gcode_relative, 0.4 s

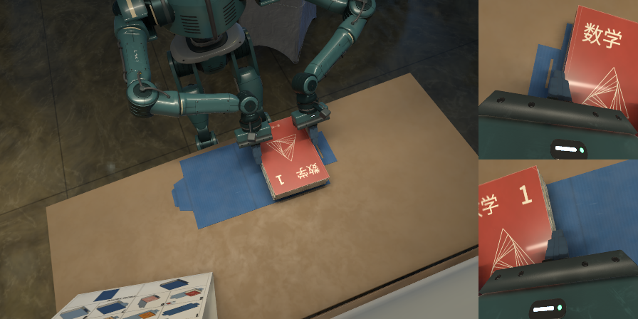R 518 6 864, 51 -5 -86, -4 -100 3, 0. L 519 208 862, 51 2 -86, 1 -100 -3, 0. Base. Camera 1018 -134 1878, -46 7 -89, 32 94 -9

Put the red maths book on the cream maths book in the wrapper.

T1 G91 G1 X-0.3 Y-8.0 Z-2.1 A0.0 B0.0 C0.0 S0.2
T2 G91 G1 X-0.3 Y8.8 Z-2.8 A0.0 B0.0 C0.0 S0.5
